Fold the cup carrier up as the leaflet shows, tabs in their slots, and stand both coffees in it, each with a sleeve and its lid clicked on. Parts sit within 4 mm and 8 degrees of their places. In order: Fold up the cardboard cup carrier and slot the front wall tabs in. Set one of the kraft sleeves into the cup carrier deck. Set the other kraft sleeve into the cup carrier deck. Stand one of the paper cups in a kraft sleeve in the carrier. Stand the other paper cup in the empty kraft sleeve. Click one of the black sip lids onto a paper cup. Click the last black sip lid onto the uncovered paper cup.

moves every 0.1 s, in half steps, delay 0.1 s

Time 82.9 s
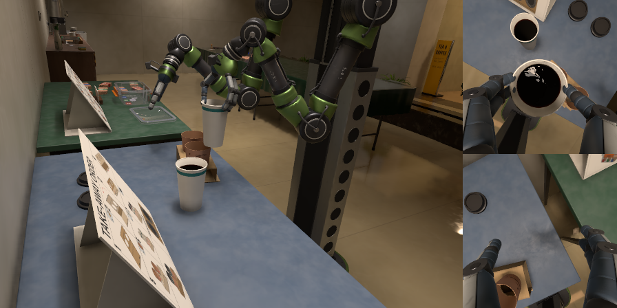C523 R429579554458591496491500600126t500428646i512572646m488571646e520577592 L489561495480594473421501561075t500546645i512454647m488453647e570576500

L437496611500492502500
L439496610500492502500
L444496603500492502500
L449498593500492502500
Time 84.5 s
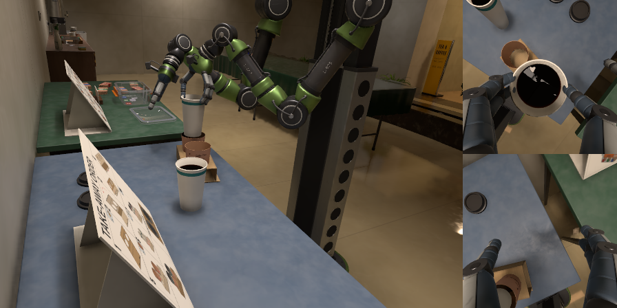C523 R429579554458591496491500600126t500428646i512572646m488571646e520577592 L470568528482594471416501554075t500546645i512454647m488453647e557570514

L504580501
L504580501
L504574501500500500500
L504568499
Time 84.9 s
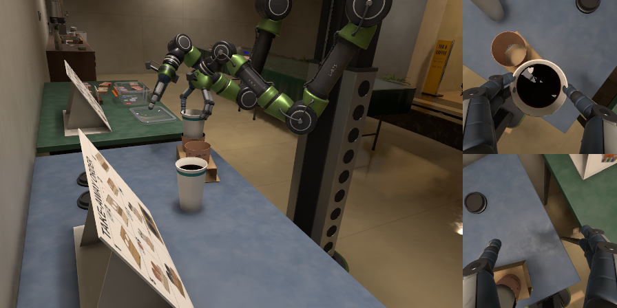C523 R429579554458591496491500600126t500428646i512572646m488571646e520577592 L470582528483594471416501554075t500546645i512454647m488453647e565574512

L504556499
L504544499
L504534499
L502526500
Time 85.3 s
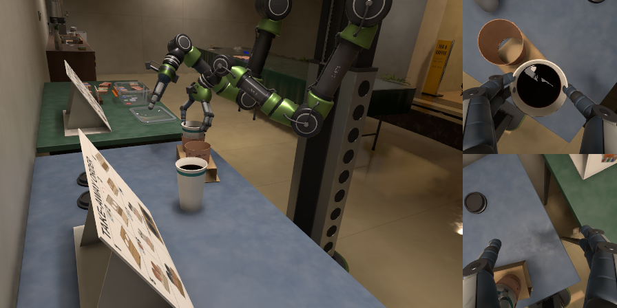C523 R429579554458591496491500600126t500428646i512572646m488571646e520577592 L470592527483594471416502554075t500546645i512454647m488453647e569575510

L502516500
L502510500t500489499i500509499m500511499
L504504501t500496500i500503500m500504500
Lt500501500i500499500m500499500
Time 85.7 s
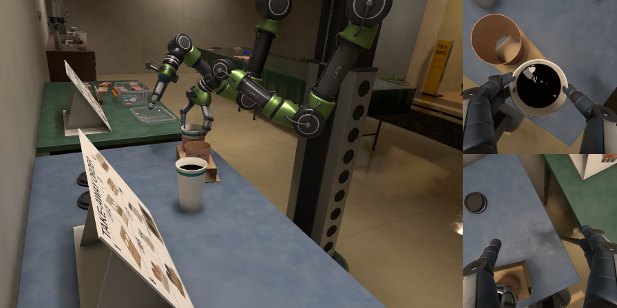C523 R429579554458591496491500600126t500428646i512572646m488571646e520577592 L470595527483594471416501554076t500546645i512453646m488453647e571576510

Lt500502500i500498500m500498500
Lt500503500i500497500m500497500
Lt500504500i500496500m500496500
Lt500511500i500490500m500491500
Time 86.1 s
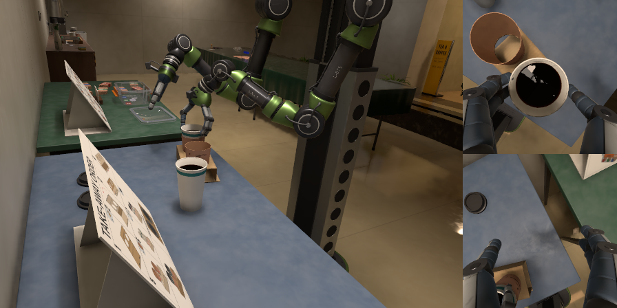C523 R429579554458591496491500600126t500428646i512572646m488571646e520577592 L470596528483594471416501554082t500549645i512450646m488450647e571576510

Lt500509500i500492500m500493500
Li500495500
Lt500502500m500499500
hold
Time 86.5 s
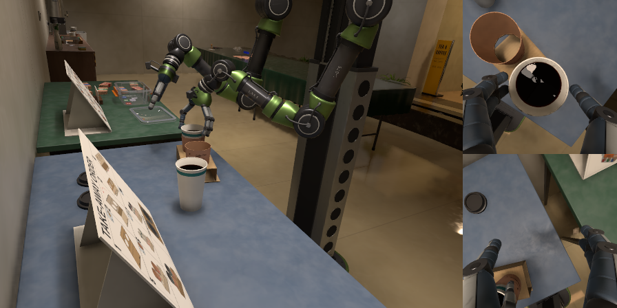C523 R429579554458591496491500600126t500428646i512572646m488571646e520577592 L471596528483594471416501554098t500558645i512443647m488443647e571576510

hold
hold
hold
L502494500
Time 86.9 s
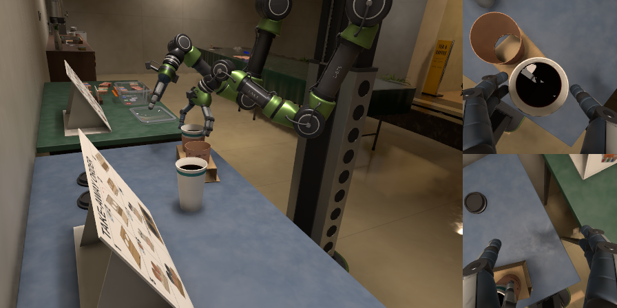C523 R429579554458591496491500600126t500428646i512572646m488571646e520577592 L471596528483594471416501554099t500558645i512443647m488443647e571576510

L502470500
L502440500
L502406500
L504390499
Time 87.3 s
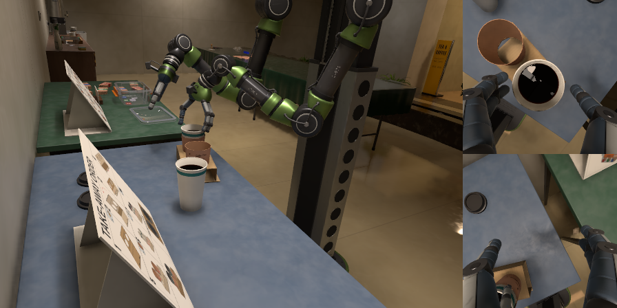C523 R429579554458591496491500600126t500428646i512572646m488571646e520577592 L470590528483594471416501554099t500558645i512443647m488443647e569575510

L504414499
hold
hold
hold
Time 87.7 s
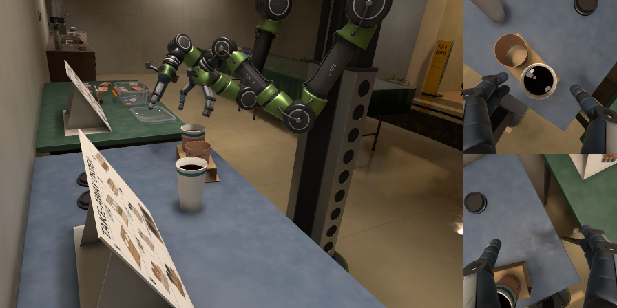C523 R429579554458591496491500600126t500428646i512572646m488571646e520577592 L471577528483594471416501554099t500558645i512443647m488443647e563573512

L502498500
hold
hold
B504499500
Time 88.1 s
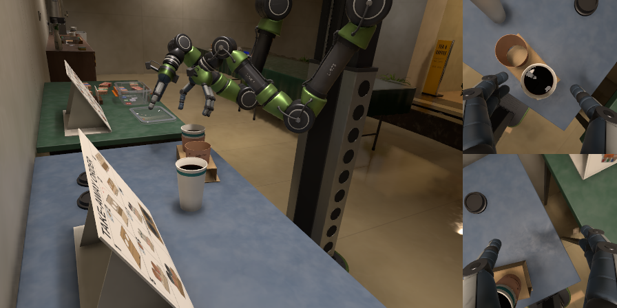C523 R429579554458591496491500600126t500428646i512572646m488571646e520577592 L471577528483594471416501554099t500558645i512443647m488443647e563573512

B514496500
B528491500
B538488500
B540488500
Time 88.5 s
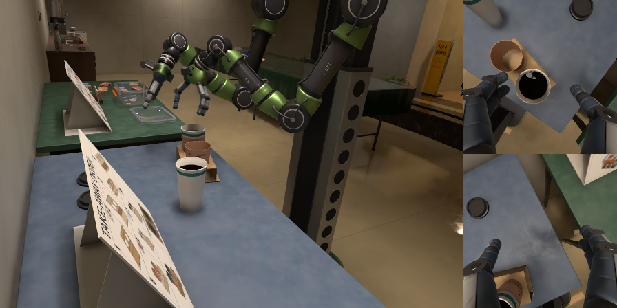C523 R422578552457590496491500600126t500428646i512572646m488571646e514577590 L463576526482594471416501554099t500558645i512443647m488443647e556573511

B535489500
B524492500
hold
hold
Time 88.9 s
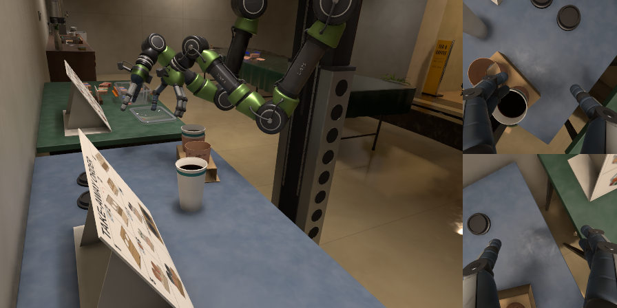C523 R406580548459591496491500600126t500428646i512572646m488571646e499577587 L447578522483594471416502554099t500558645i512443647m488443647e541573507

hold
hold
hold
hold
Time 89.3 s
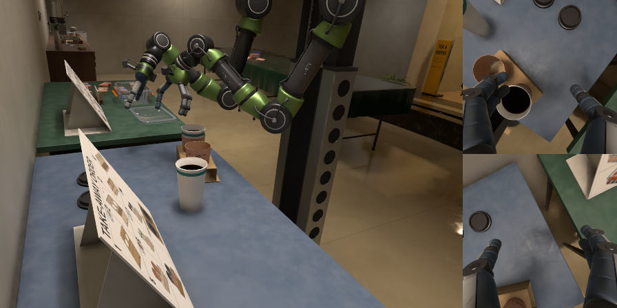C523 R409578549458590496491500600126t500428646i512572646m488571646e499577587 L450576523482594471416501554099t500558645i512443647m488443647e542573507

hold
hold
hold
hold
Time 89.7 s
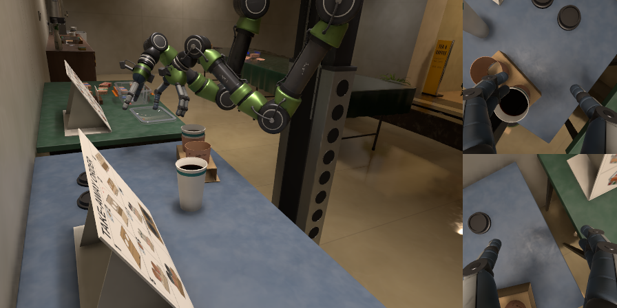C523 R408579549458591496491500600126t500428646i512572646m488571646e499577587 L449577523483594471416502554099t500558645i512443647m488443647e541573507

hold
hold
hold
R501476489 L506476492
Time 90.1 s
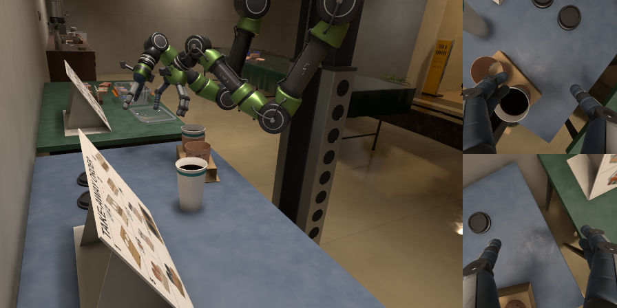C523 R408579549458591496491500600126t500428646i512572646m488571646e499577587 L449577523483594471416501554099t500558645i512443647m488443647e541573507

R500462475t500504500i500495500m500495500 L512456482t500504500i500497500m500496500
R491476449500504492500t500512500i500487500m500487500 L524458448t500506500i500494500m500494500
R485510425500508484500 L537478416498498500500i500495500
R479540402499512480500t500507500i500497500m500499500 L544498390
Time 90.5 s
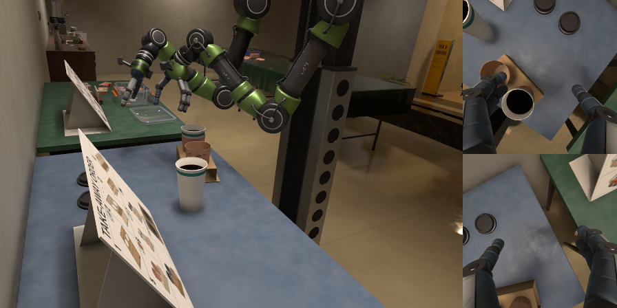C523 R407576544460592496492501600111t500435646i512563647m488563647e495576585 L451571518482594471416501554106t500562645i512439647m488439647e540572507

R478554390498512478500t500504501i500497501m500497501 L549508382499498502500
R477560384499512480500t500502500i500497500m500497500 L552512379
R476564382499512480500t500504500i500496500m500495500 L552514381499498502500
R476566382499512480500t500509501i500493501m500493501 L552514381498496500500
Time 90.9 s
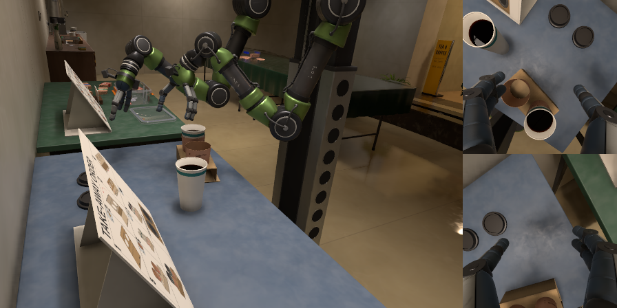C523 R403585525472596499500501600100t500441646i512558647m488558647e488573578 L459573498482594470415500553110t500564645i512438647m488438647e548576500

R474566383498512478500t500501500i500499500m500499500 L550516382
R474564383498512478500t500502500i500497500m500497500 L550516380498498500500
R474564383498512478500t500496499i500502499m500502499 L550516380498498500500
R475564385497512480500 L550516382497498503500
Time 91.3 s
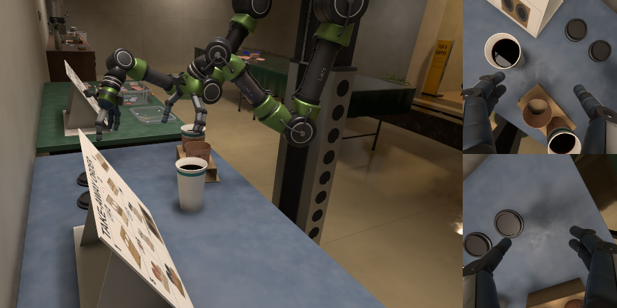C523 R398597505486599500507501600093t500445646i512555647m488554647e479567568 L467576477482593470415500552110t500564645i512438647m488438647e558578495

R476564389497512480500 L550516386
R481558408498510484500 L545518400498496500500
R485552432499508488500 L537524416498496500500
R492550459498506492500 L525534444
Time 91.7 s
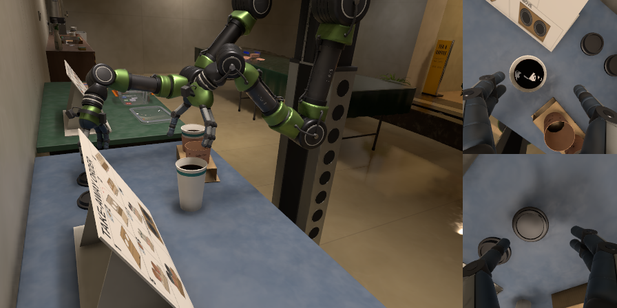C523 R395607487498600501513499599098t500442646i512557647m488556647e469557556 L475579458481593469414500551110t500564645i512438647m488438647e564579493

R496550476 L516540467
R499538490 L509532485
L505518495
hold
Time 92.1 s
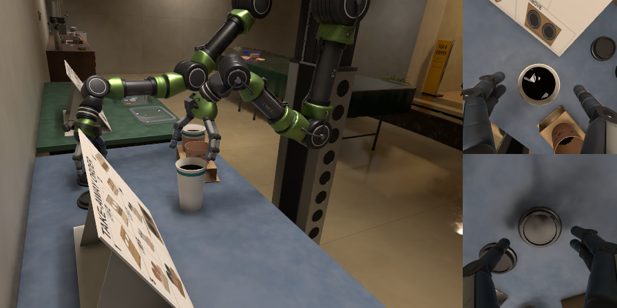C523 R394615482500600500516500599098t500442646i512557647m488557647e465552552 L477585452481593468414500550110t500564645i512438647m488438647e568579494

hold
hold
hold
hold
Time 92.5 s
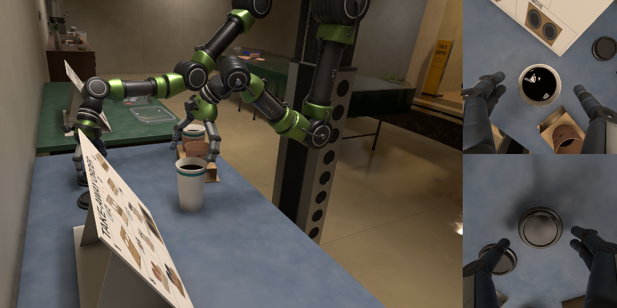C523 R394616482500600500515500599098t500442646i512557647m488557647e465552552 L478585452481593468413500550110t500564645i512438647m488438647e569579494

hold
R500498502 L501498504
R501498504
L501500504
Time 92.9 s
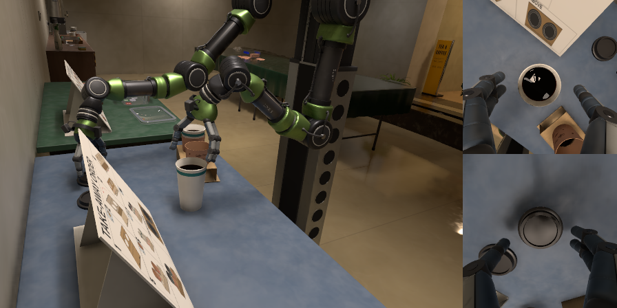C523 R394616482500600500515500599098t500442646i512557647m488557647e465552552 L478585452481593468413500550110t500564645i512438647m488438647e569579494

hold
hold
hold
L500514502
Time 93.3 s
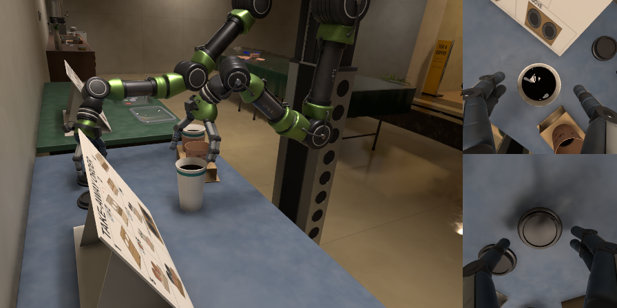C523 R393616483500600500516500599098t500442646i512557647m488557647e465552552 L478585452481593468413500550110t500564645i512438647m488438647e569579494

L500528502
L502540501
L502542501t500495500i500504500m500504500
L502540501t500487500i500512500m500511500
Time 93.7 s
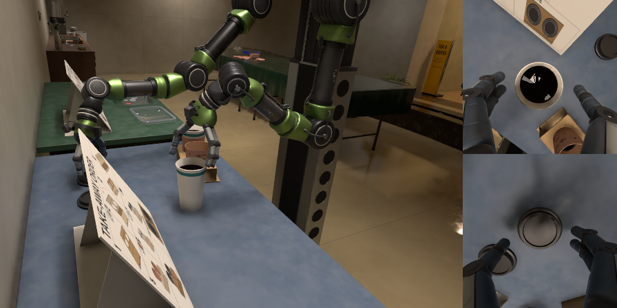C523 R393616483500600500516500599098t500442646i512557647m488557647e465552552 L477590453481593468413500550110t500564645i512438647m488438647e571579495

L502532501t500487500m500511500
L502520501t500487500i500511500m500511500
Lt500487500i500512500m500511500
Lt500488500i500512500m500512500
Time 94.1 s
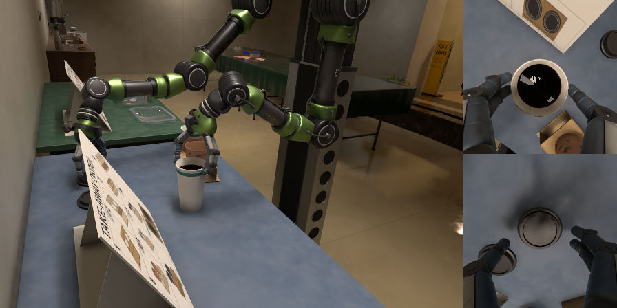C523 R393616483500600500516500599098t500442646i512557647m488557647e465552552 L478595453481593468413500550083t500550645i512450647m488450647e574580496

Lt500499500i500500499m500500499
Lt500493500i500503500m500503500
Lt500487500i500508500m500507500
Lt500483499i500512500m500512500
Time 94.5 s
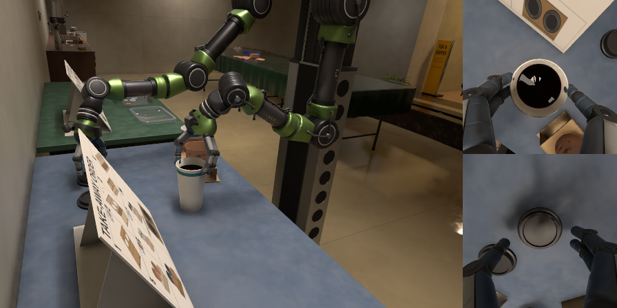C523 R393616483500600500516500599098t500442646i512557647m488557647e465552552 L478596453481593468414500550079t500547645i512452646m488452646e574580496

L500494500
L500470500t500483499i500514500m500514500
L500440500
L500404502t500484498
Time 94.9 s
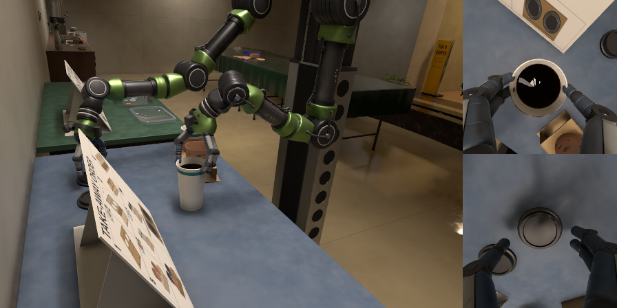C523 R393616483500600500516500599098t500442646i512557647m488557647e465552552 L477594452481593468413500550076t500546645i512453647m488452647e574580496

L501382506i500514499
L502372516
L504374530
L503392559500498500500
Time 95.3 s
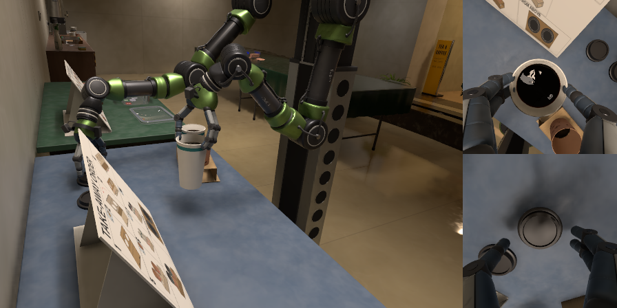C523 R393616483500600500516500599098t500442646i512557647m488557647e465552552 L477575454481593468413500550076t500546645i512453647m488452647e565579492

L503416586500494500500
L503446611500492500500
L502470623500490500500
L502486630500490500500
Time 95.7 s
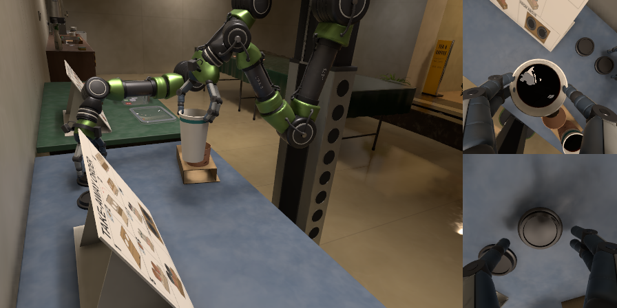C523 R393616483500600500516500599098t500442646i512557647m488557647e465552552 L478562468482593467412500547076t500546645i512453647m488452647e556577491

L502494630502490500500
L503498625502488500500
L502500615502488500500
L503506592
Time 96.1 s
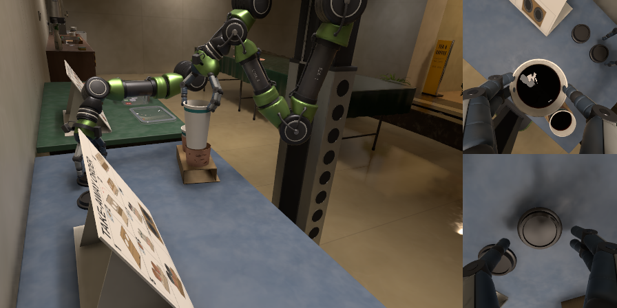C523 R393616483500600500516500599098t500442646i512557647m488557647e465552552 L477561489485593466409500541076t500546645i512453647m488452647e555578497

L503510567
L502510541
L503504522
hold
